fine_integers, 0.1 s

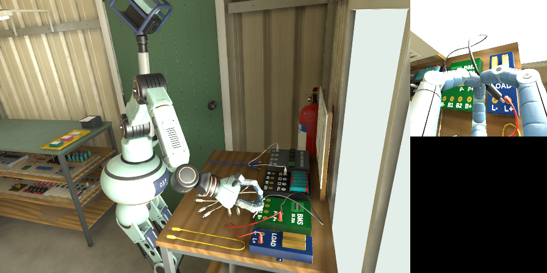R 611 -316 182, 85 31 -43, -17 -62 -77, 0, tips 0 -4 133, 10 5 133, -6 4 133. Base. Camera 714 -1020 711, -33 86 -39, 94 32 -9
61121,-31562,18209,-20787,7274,-10805,0,0,-442,13261,987,486,13296,-570,422,13340,0,0,0

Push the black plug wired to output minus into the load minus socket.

62113,-29372,14395,-20556,7494,-10011,0,0,67,12961,275,189,12792,230,-177,12739,-17,-14,1
